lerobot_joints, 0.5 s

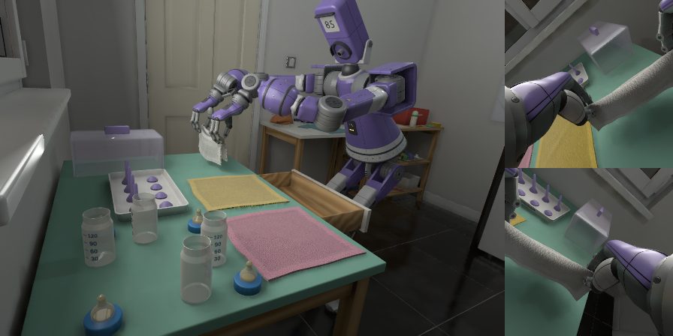R joints 117 42 -86 81 -119 62 -135, 675 -203 902, 0 0 -100, 100 1 0, 5, tips 17 42 122, 20 62 125, 4 62 125, -13 56 122. L joints 103 9 -63 71 34 -83 52, 673 -7 904, 1 0 -100, -100 -1 -1, 5, tips 17 -40 123, 21 -60 125, 4 -60 125, -12 -55 122. Torso joints 356. Base. Camera 1076 985 1142, -46 -84 -30, -89 46 7
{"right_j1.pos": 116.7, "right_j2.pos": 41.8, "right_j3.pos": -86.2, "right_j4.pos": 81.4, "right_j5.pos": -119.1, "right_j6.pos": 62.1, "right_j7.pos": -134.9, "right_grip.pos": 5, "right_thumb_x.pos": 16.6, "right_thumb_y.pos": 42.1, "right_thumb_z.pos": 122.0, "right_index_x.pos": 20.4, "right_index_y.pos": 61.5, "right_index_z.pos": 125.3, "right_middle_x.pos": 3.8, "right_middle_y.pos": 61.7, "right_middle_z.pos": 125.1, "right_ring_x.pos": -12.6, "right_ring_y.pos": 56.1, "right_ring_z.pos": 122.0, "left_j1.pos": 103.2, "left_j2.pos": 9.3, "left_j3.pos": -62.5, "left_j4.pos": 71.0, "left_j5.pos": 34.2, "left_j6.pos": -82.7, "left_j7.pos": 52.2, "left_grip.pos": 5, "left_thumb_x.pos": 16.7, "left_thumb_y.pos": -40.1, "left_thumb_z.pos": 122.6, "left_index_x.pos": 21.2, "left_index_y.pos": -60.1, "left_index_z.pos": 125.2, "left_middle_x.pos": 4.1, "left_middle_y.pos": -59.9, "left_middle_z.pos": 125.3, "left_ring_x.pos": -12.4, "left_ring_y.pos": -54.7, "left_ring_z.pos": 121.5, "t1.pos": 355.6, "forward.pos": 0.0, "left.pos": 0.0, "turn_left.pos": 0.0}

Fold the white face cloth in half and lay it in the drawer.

{"right_j1.pos": 118.1, "right_j2.pos": 43.2, "right_j3.pos": -85.7, "right_j4.pos": 84.5, "right_j5.pos": -118.4, "right_j6.pos": 64.4, "right_j7.pos": -134.0, "right_grip.pos": 0, "right_thumb_x.pos": 19.0, "right_thumb_y.pos": 65.0, "right_thumb_z.pos": 110.8, "right_index_x.pos": 20.4, "right_index_y.pos": 44.1, "right_index_z.pos": 119.0, "right_middle_x.pos": 4.5, "right_middle_y.pos": 53.0, "right_middle_z.pos": 121.7, "right_ring_x.pos": -12.6, "right_ring_y.pos": 55.8, "right_ring_z.pos": 122.0, "left_j1.pos": 103.8, "left_j2.pos": 10.1, "left_j3.pos": -61.6, "left_j4.pos": 73.8, "left_j5.pos": 35.2, "left_j6.pos": -85.7, "left_j7.pos": 52.5, "left_grip.pos": 0, "left_thumb_x.pos": 18.6, "left_thumb_y.pos": -64.6, "left_thumb_z.pos": 110.8, "left_index_x.pos": 20.0, "left_index_y.pos": -42.9, "left_index_z.pos": 118.4, "left_middle_x.pos": 4.6, "left_middle_y.pos": -50.3, "left_middle_z.pos": 121.2, "left_ring_x.pos": -12.4, "left_ring_y.pos": -53.7, "left_ring_z.pos": 121.5, "t1.pos": 355.6, "forward.pos": -0.1, "left.pos": 0.0, "turn_left.pos": 0.0}
